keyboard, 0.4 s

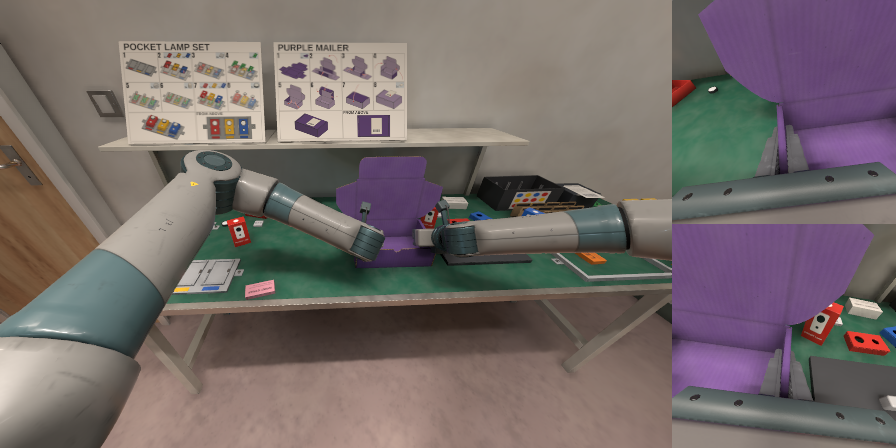R 283 468 614, -3 58 81, 100 0 4, 10. L 58 466 607, -3 56 83, 100 0 4, 10. Base. Camera 494, 0 57 82, 100 0 0

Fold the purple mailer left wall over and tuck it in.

R> x2 L> r3 z10
